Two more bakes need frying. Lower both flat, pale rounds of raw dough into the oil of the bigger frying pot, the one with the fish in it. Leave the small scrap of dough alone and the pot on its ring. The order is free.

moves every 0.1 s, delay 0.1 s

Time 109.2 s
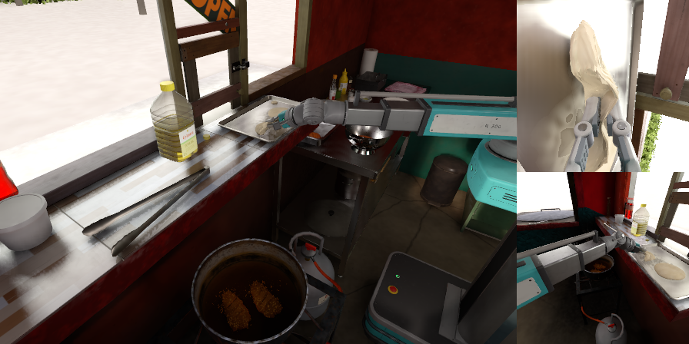C535 R510619504427546550462411526006e571597476

R501488500e500489500
R501480500e501482499
R500474500e500478499
R500471500e501477499
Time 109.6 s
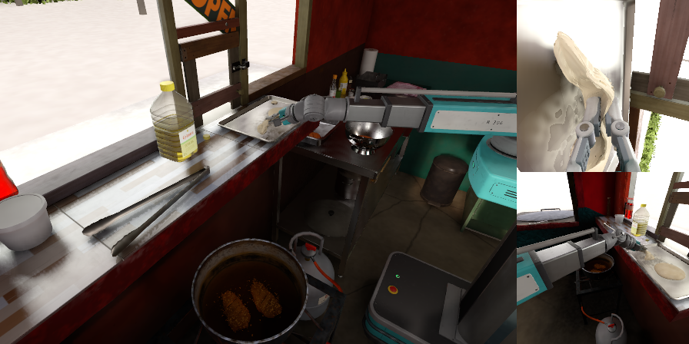C535 R511613504426545550463411526003e572590476

R500471500e501478499
R500473500e500478499
R500475500e500478499
R501477500e500478499
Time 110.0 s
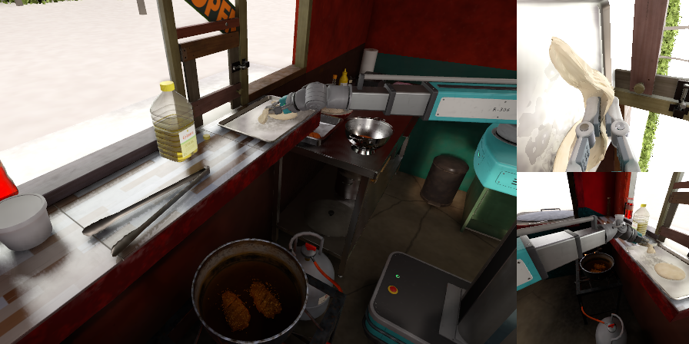C535 R510602504426544551464410525003e572580476

R501481500e499478500
R500488500500500499500e499486500
hold
hold
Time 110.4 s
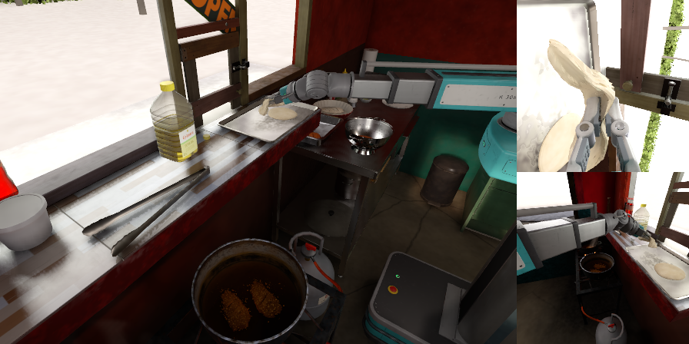C535 R511596504427546550462411526003e571574476

hold
hold
R500499500505497497500
R499499501512493492500
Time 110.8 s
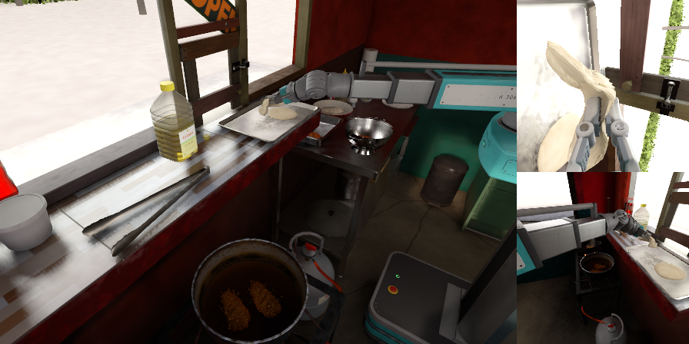C535 R510596504427546550462411525003e571574476

R497499502522487485500
R496499503530481479500
R496500504534478477500
R496499504535478476500
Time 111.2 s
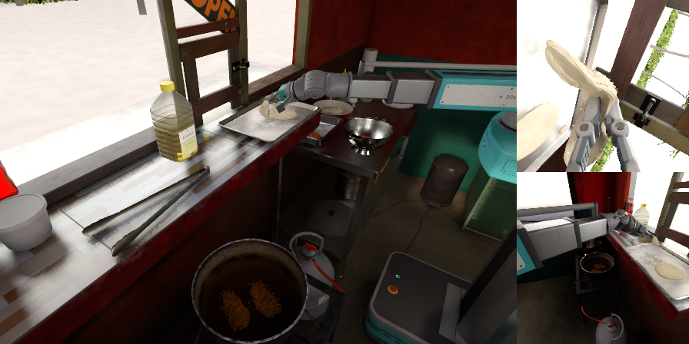C535 R509596505427545551440422482003e570574477

R495499503535478476510
R495500503536478475500
R496500504535478475500
R496499504535478476497
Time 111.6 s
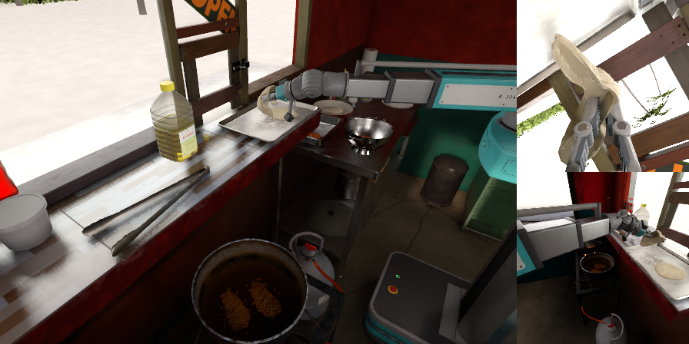C535 R507596507427546550434470431009e568574479

R496499503535478476494
R495499503535479476500
R495499503536478475500
R495500504536478475500
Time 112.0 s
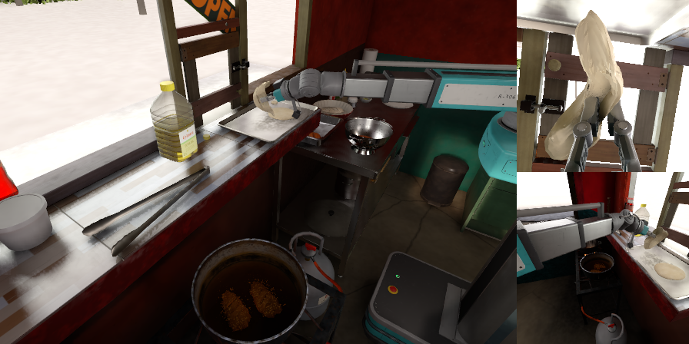C535 R505596508427545551461533414004e565574480

R496500504535478476500
R496500503535478476500
R496499503535478476496
R496499503534479477500
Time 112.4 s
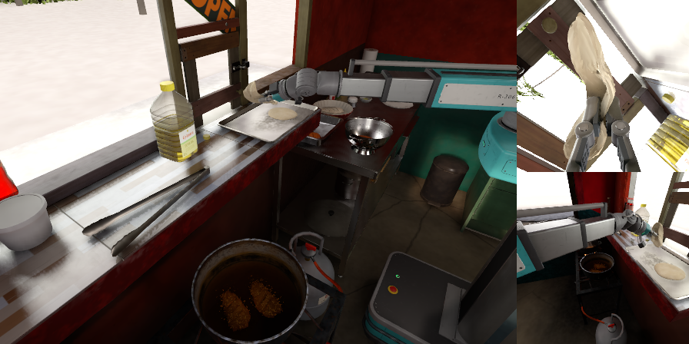C535 R503596510427546550508580440003e563574481

R497499502526484483505
R498499501516490489500
R499499501508496495500
R500499500503499498497
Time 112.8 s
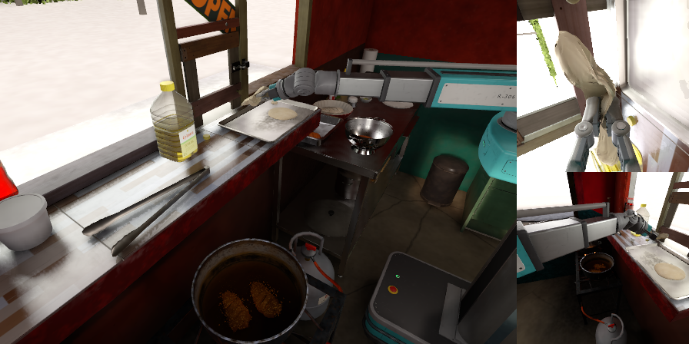C535 R502596511426546550537589473004e562574482

hold
hold
R500499500500500500505
hold
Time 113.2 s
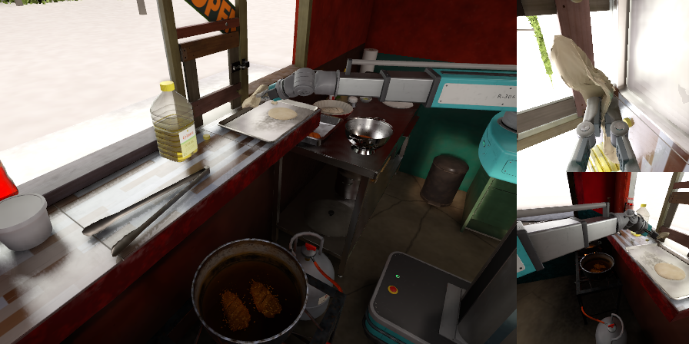C535 R502596511427545551538589474001e562574482

hold
R501499500500500500497
hold
hold
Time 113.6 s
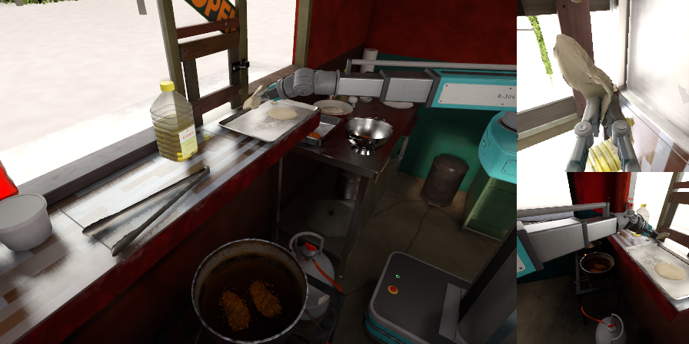C535 R502596511427545551537589475003e562574482

hold
R500500500500500500505
hold
hold
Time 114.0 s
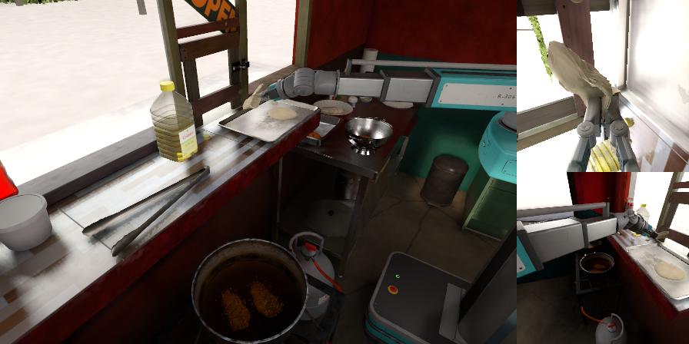C535 R502596511427545551538589474003e562574482

R500502500500500500497
R500509500e501509501
R501517500e501517501
R501524500500499500505e500521501
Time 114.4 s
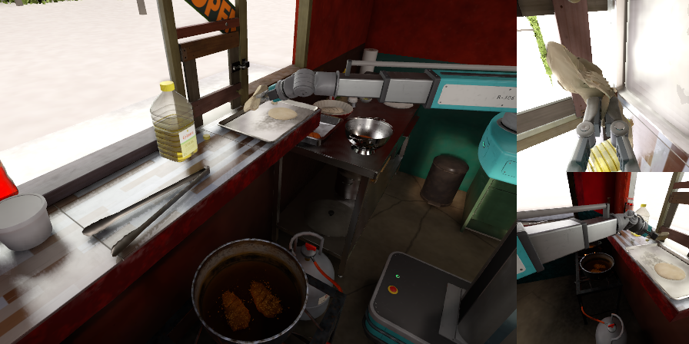C535 R502599511427546551538589474001e562578482

R500528500e499522501
R500527500e498522500
R500525500e499522500
R500524500e500522499
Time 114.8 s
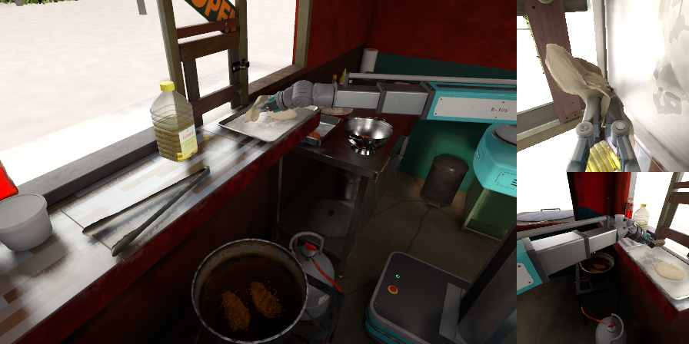C535 R502610511427547550539588473003e562588482

R500523500e500522499
R501519500e501522499
R501511500e501514499
hold
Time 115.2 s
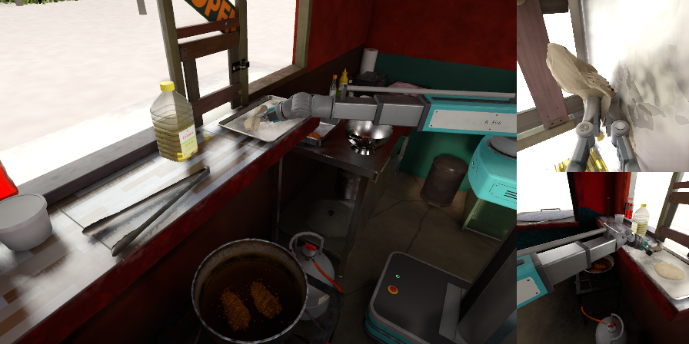C535 R502619511426546550538589474003e563597482

hold
hold
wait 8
R499499499500500500517
R499498499501501501500
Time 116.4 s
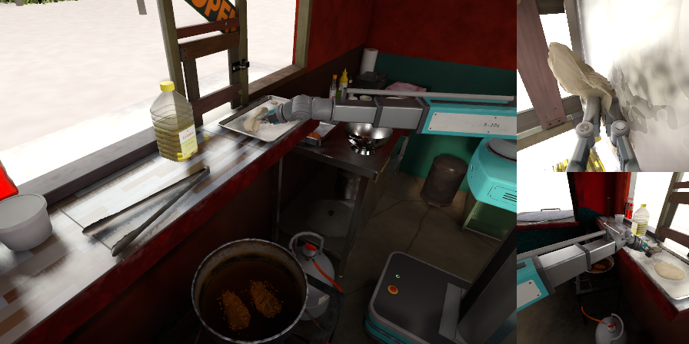C535 R502619511426546550538589474003e562596482

hold
hold
hold
hold
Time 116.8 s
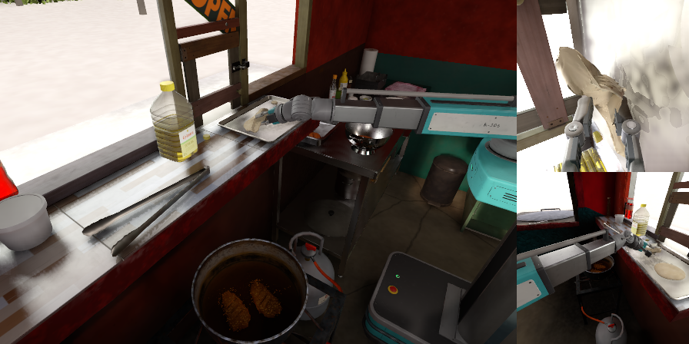C535 R501618511427545551537589474020e562596482

R502499499
R505499497
R509498494501499501500
R511496492501499502500
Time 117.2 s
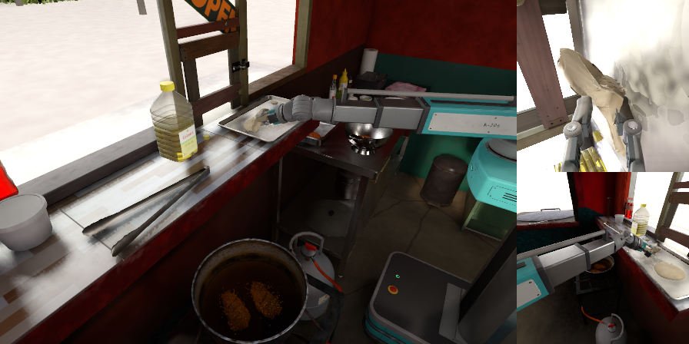C535 R503618510426545551537590475020e564596481

R511495492502500502500
R511494492502500503500
R510493494503500503500
R508493495503500503500
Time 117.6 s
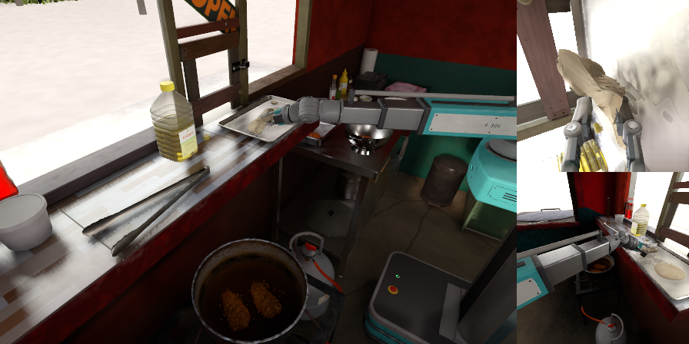C535 R507616506424540552533591477020e570596477

R505494497502500503500
R503495498501500503500
hold
R500498500501500500500
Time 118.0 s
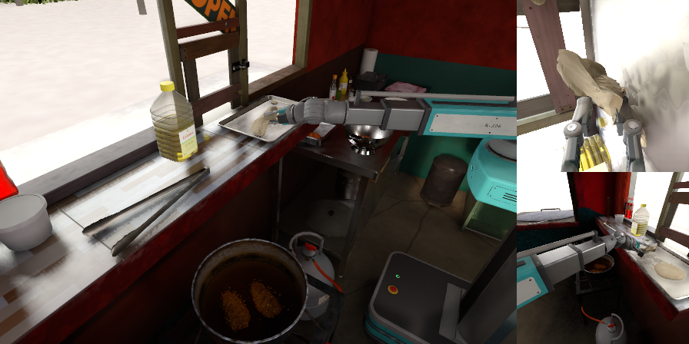C535 R509614505423536553529593479020e572596476

R500499500
hold
hold
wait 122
R500498500
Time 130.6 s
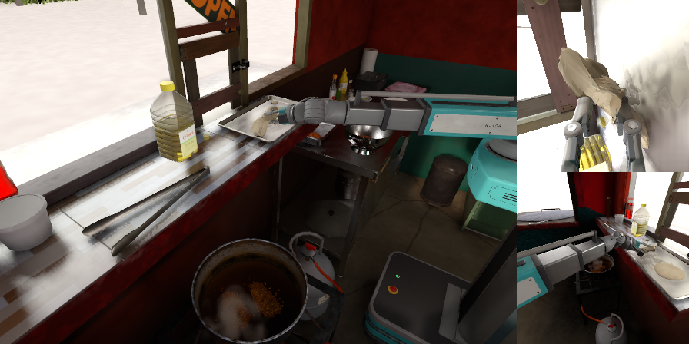C535 R509614505423536553530593480020e572596476

R500493500e500494500
R500484500e500486500
R501476500e501479499
R501472500e501477499
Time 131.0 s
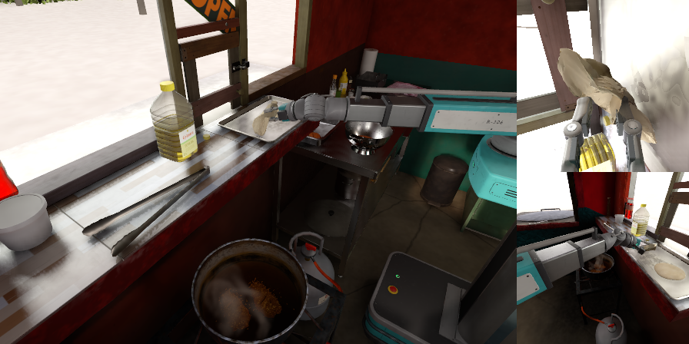C535 R509608505423536553530593480020e572591476

R500471500e501478499
R500473500e500478499
R500473500e500478499
R500476500e500478500
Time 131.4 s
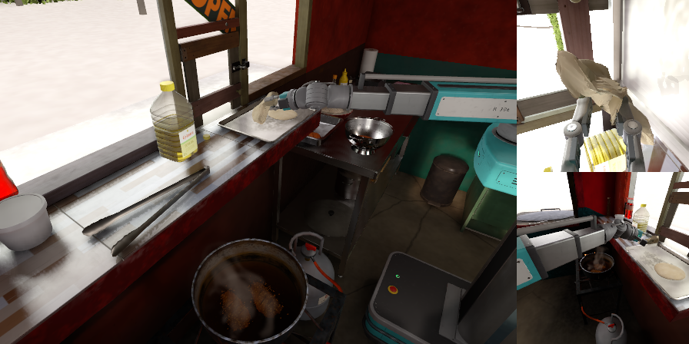C535 R509598505423534553528594480020e572581476

R500483500e499481500
R500492500
hold
hold
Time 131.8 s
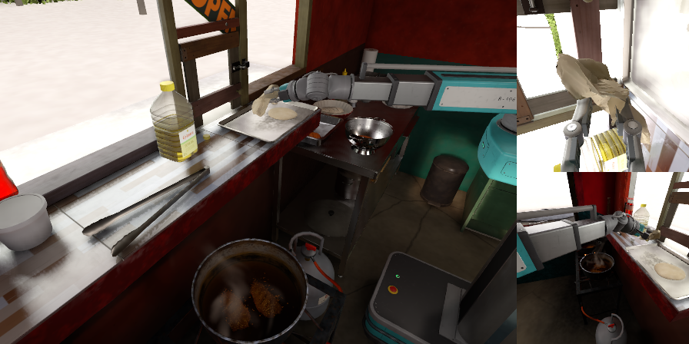C535 R509593505423536553530593479020e572576476

hold
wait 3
R501501501499500499488
R501505503498500497500
R497510505496500494500
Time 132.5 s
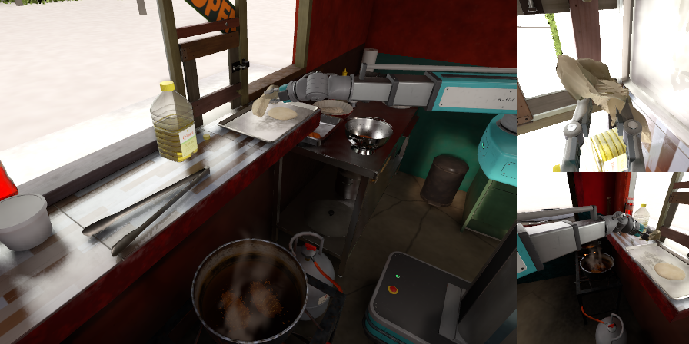C535 R510594505423538552531593478017e572576477

R493515506495500491500
R491518506493500490500
R491519506492500489500
R491519506492500488500
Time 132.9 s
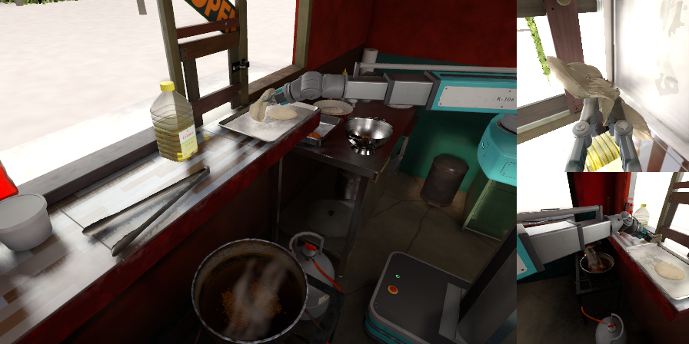C535 R507601508429551549542586470008e565576481

R491519506492499488500
R493516505493499490500
R496513504495500492500
R498510502496500494500
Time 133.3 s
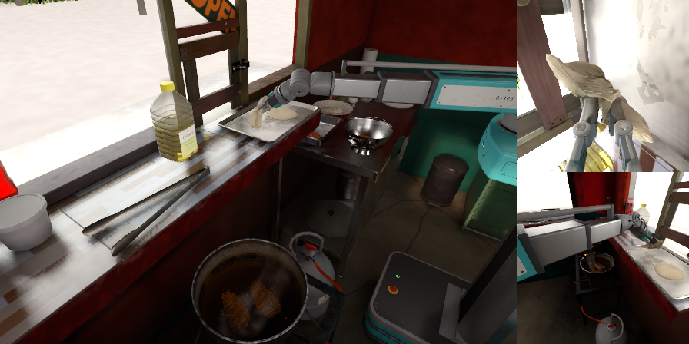C535 R503608511438567542555574462007e557576486

R499507500497500495500
R499503500
hold
hold
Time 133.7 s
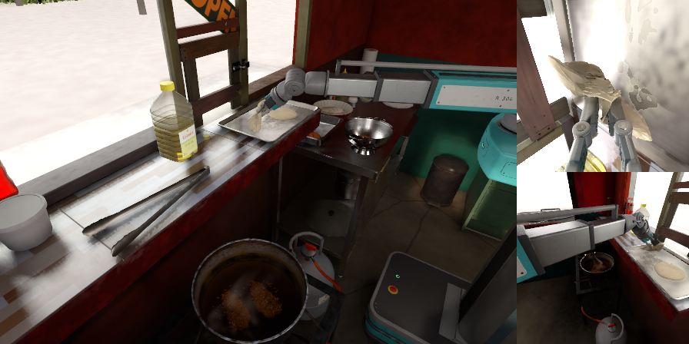C535 R502611511442571540559570460007e555576487

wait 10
R501503500498499498500
R502506501496499496500
R503508503496500494500
R504510503495500492500
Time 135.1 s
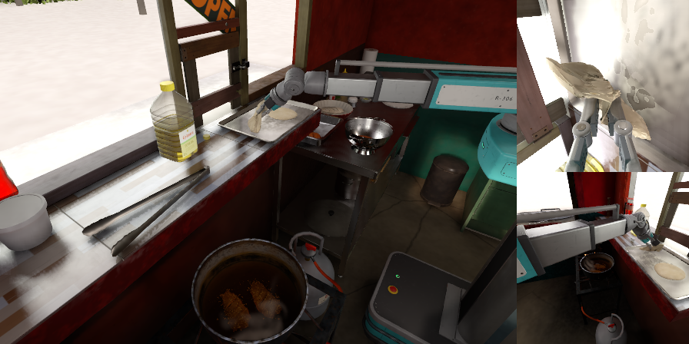C535 R503612511445575537562566458007e554576488

R505511502494500491500
R505511503493500491500
R504511503493500490500
R503510502494499490500
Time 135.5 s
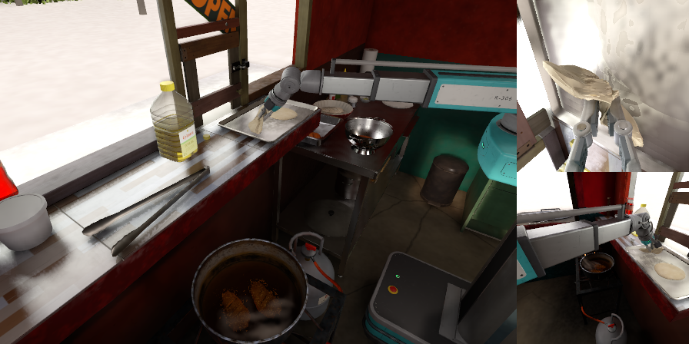C535 R505617513455584530569554452007e550576493

R502508501495499492500
R502506500495500493500
R501504500496500495500
R500502500498500497500
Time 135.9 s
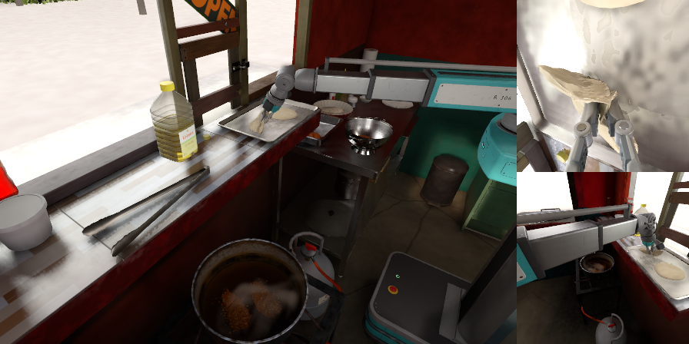C535 R506620513465591523575542449007e547576496

hold
hold
R500499501
R500495501e499494501
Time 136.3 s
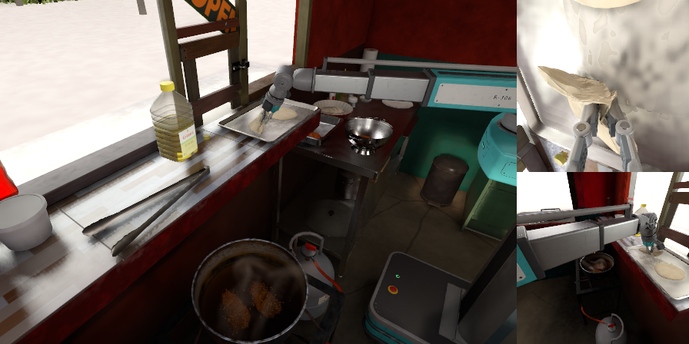C535 R505620513466591523575541448007e547576496

R500492500e499492501
R500494500e499494500
hold
hold
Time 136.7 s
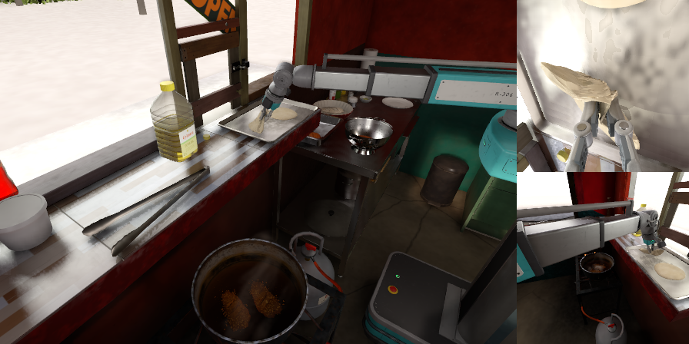C535 R505618513466591523575541448007e546573496

hold
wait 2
R500503500497500496500
R500506500494500491500
R499507501492500488500
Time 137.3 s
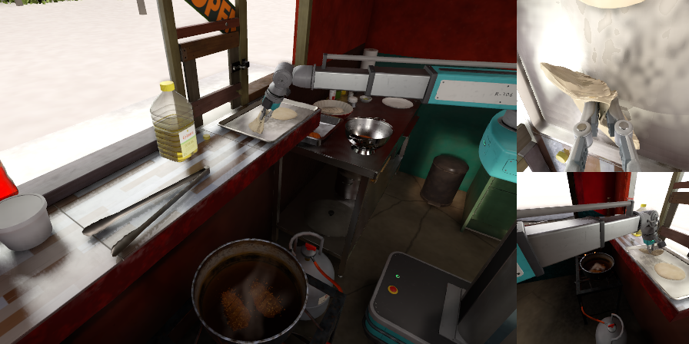C535 R505619513470593520577536447007e543573498

R499507501491500487500
R499506500491500487500
R499505500492500488497
R499504500493500489505
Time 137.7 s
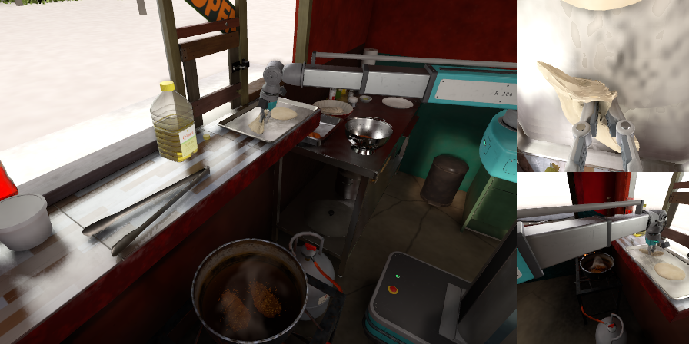C535 R505621513487599509581516444008e535573503

R499503500494499490500
R500502500496499493507
hold
R501501499
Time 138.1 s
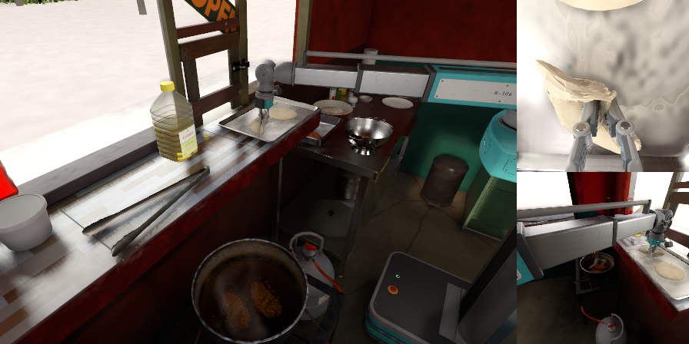C535 R505622514497600503583504444007e530573505

R500501499499500499500
hold
hold
hold
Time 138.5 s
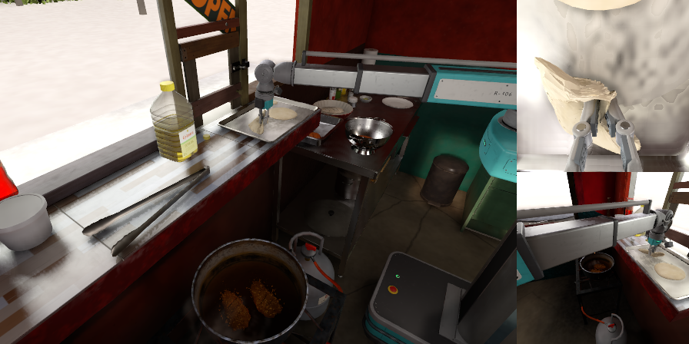C535 R505622514497600502583504444007e530573506

hold
hold
hold
hold
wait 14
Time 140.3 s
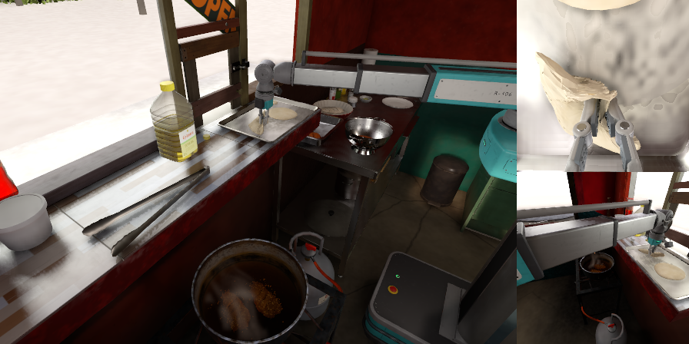C535 R505622514497600502583504444007e530573506

hold
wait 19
R501500499501500502510
R501500498503500505513
R500499499504500505500
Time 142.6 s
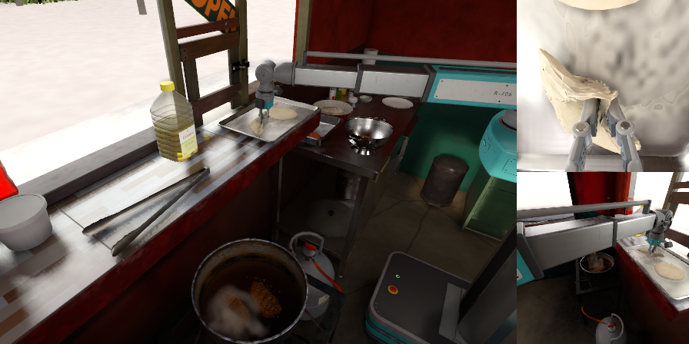C535 R505622513493600504582508444012e533573504

R498499501503500504515
R497499501502500503500
R498499501502500503510
R497499502
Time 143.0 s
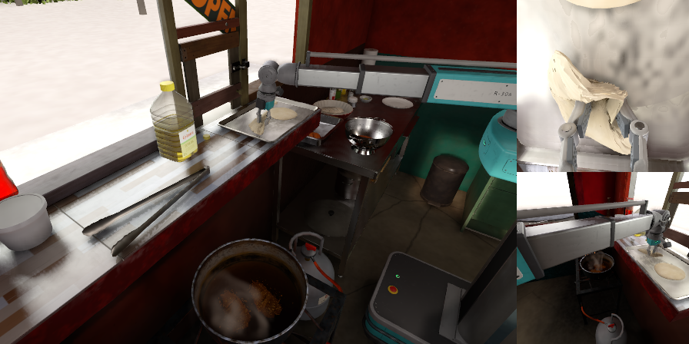C535 R504622514488599508581514444029e534573503

R497499502501500502510
R497500502
R497500502
R497499502
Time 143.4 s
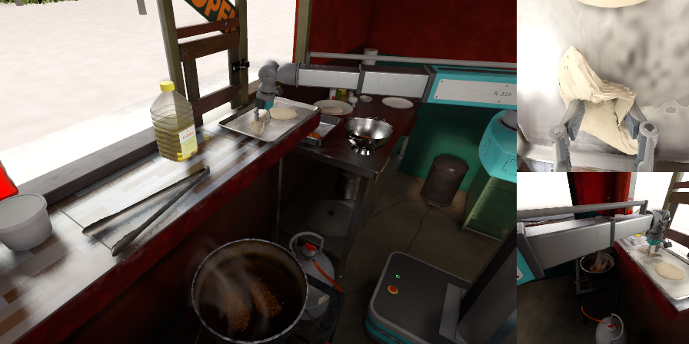C535 R503622515486599509581516444040e534573504

R497499502
hold
hold
hold
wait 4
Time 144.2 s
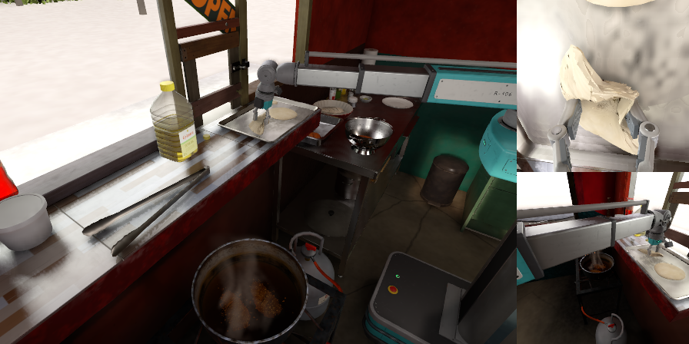C535 R502621515486599509581516444040e533573504

hold
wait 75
R498499500507499499500
R497497499514499498490
R499496496516499496490
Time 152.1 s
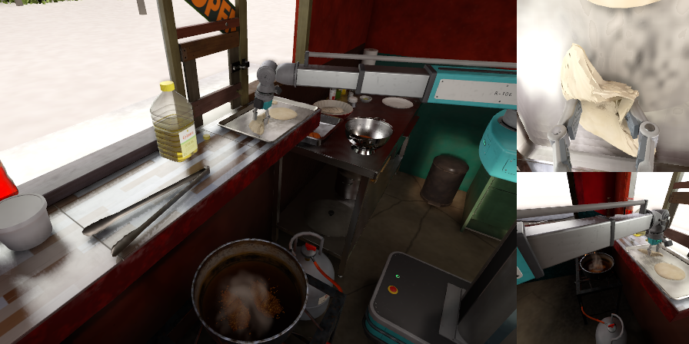C535 R501621515488598519582520446040e532573500

R502495496515499494477
R503494496513500492500
R504495496510501490500
R503497497505502488500
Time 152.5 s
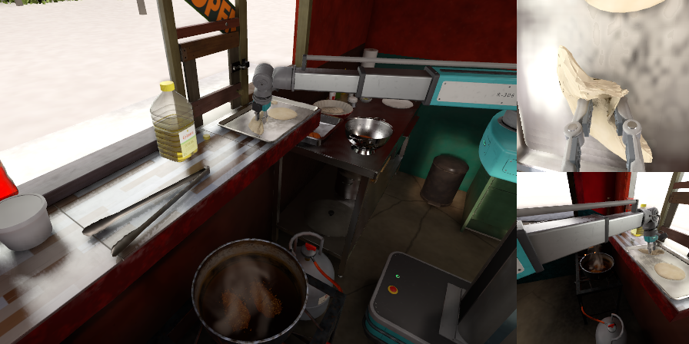C535 R503619513499593537584520450018e528573490

R501499499500503488500
R500500500497503489500
R500500501495504491500
hold
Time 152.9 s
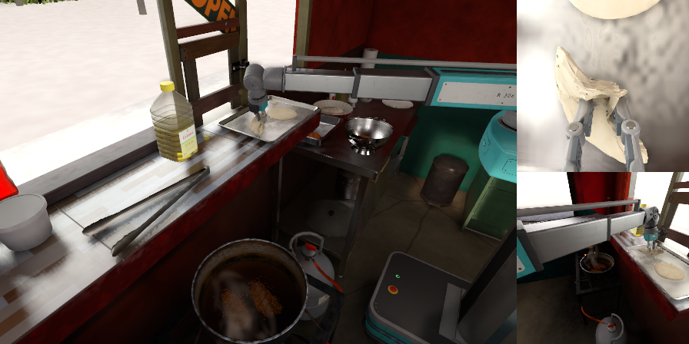C535 R503619513516593533584505445017e520573492

R500500500499501498500
hold
hold
R500499500
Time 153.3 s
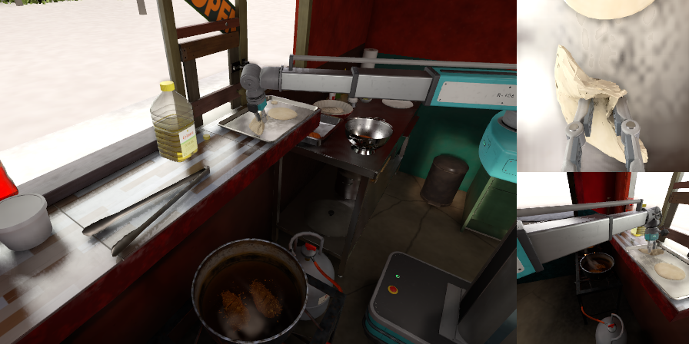C535 R503619513518593532583503444017e519573492

hold
hold
R500501500
R500502500
R500503500
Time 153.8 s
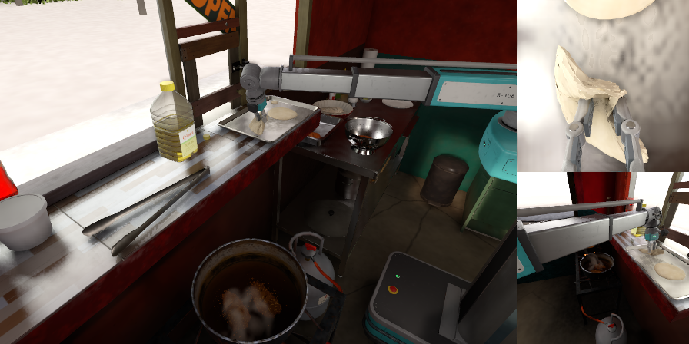C535 R503619513518593532583503444017e519574492

R500503500
R500504500
R500504500
R500504500
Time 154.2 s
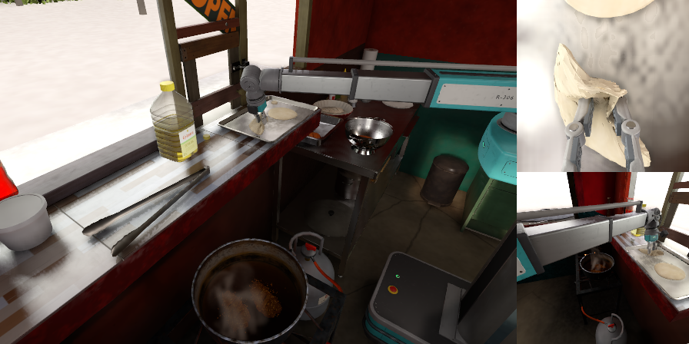C535 R503621513518593532583503444018e519575492

R500504500
R500503500
R499499500
hold
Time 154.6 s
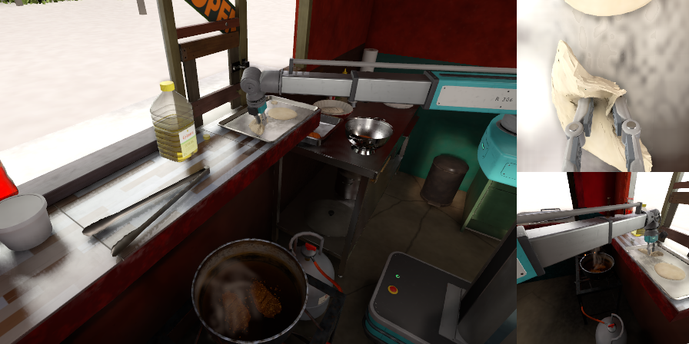C535 R503621513518593532583503444018e519576492

hold
hold
hold
R500501500499500499500
R500501500497501499508
